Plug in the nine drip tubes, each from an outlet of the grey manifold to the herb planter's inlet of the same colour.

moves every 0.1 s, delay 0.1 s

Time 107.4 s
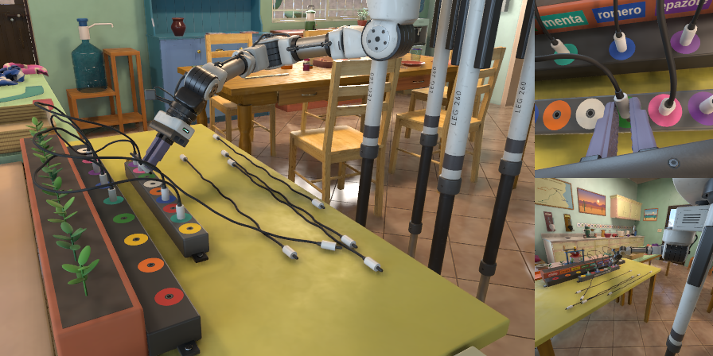C522 R433592488448575458437500578014e504539593

R499504500
R500505500
R500504500
hold
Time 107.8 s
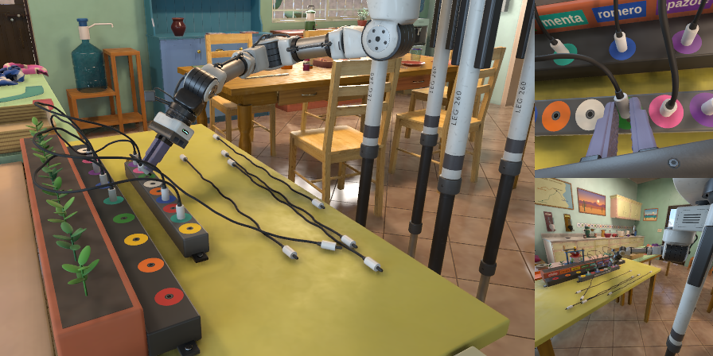C522 R433592488448574458437500578014e504540593

hold
R500500500
R500497500
R502497501
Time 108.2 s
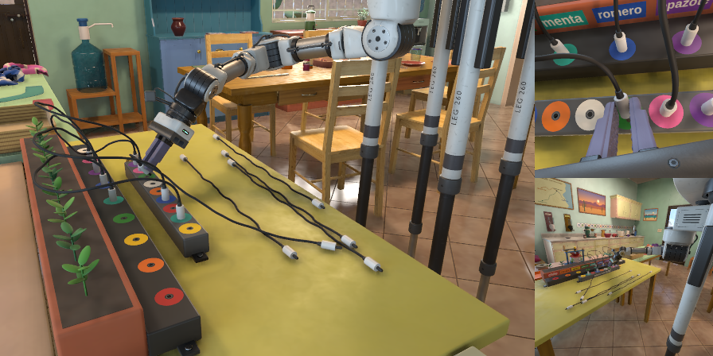C522 R433592488448575458437500578014e504540593

R504498503
R503502503
R501504501
R500504500
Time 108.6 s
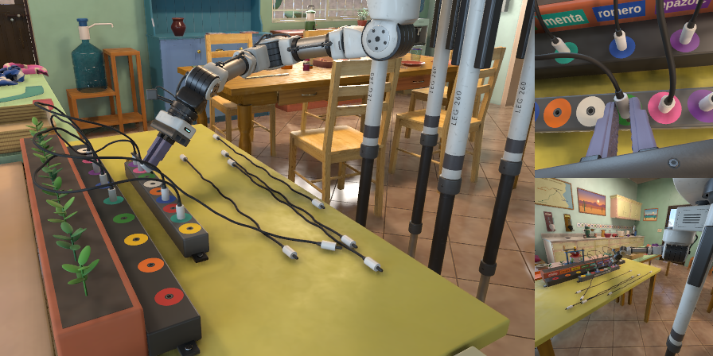C522 R434592488448575458437500578014e505540594

R500503500
R500504500
hold
hold
R500500500
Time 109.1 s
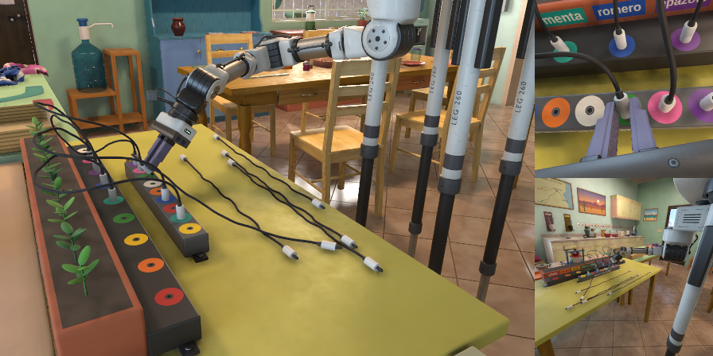C522 R434592488448574458437500578014e505540594

R500497500
R501497501
hold
R501501501
